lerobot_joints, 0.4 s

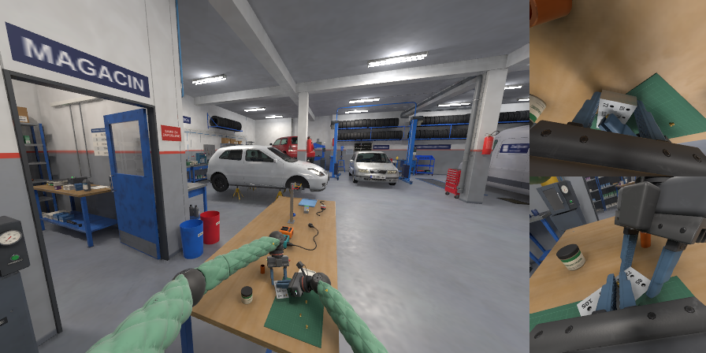R joints 50 -2 -50 58 -86 54 -67, 895 319 896, 0 94 -35, 100 0 0, 7. L joints 65 33 -62 56 -96 104 -128, 928 334 880, -35 -22 -91, 52 -85 0, 56. Torso joints 741. Camera 152 45 1560, 89 43 -15, 43 -90 0
{"right_j1.pos": 49.8, "right_j2.pos": -1.8, "right_j3.pos": -49.6, "right_j4.pos": 58.5, "right_j5.pos": -85.5, "right_j6.pos": 53.8, "right_j7.pos": -66.9, "right_grip.pos": 6, "left_j1.pos": 65.0, "left_j2.pos": 32.5, "left_j3.pos": -62.5, "left_j4.pos": 56.3, "left_j5.pos": -95.5, "left_j6.pos": 103.8, "left_j7.pos": -127.5, "left_grip.pos": 51, "t1.pos": 741.4}

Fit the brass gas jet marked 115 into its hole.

{"right_j1.pos": 49.7, "right_j2.pos": -1.7, "right_j3.pos": -49.5, "right_j4.pos": 58.3, "right_j5.pos": -85.4, "right_j6.pos": 53.9, "right_j7.pos": -67.3, "right_grip.pos": 7, "left_j1.pos": 65.0, "left_j2.pos": 32.5, "left_j3.pos": -62.5, "left_j4.pos": 56.3, "left_j5.pos": -95.5, "left_j6.pos": 103.9, "left_j7.pos": -127.5, "left_grip.pos": 42, "t1.pos": 741.3}
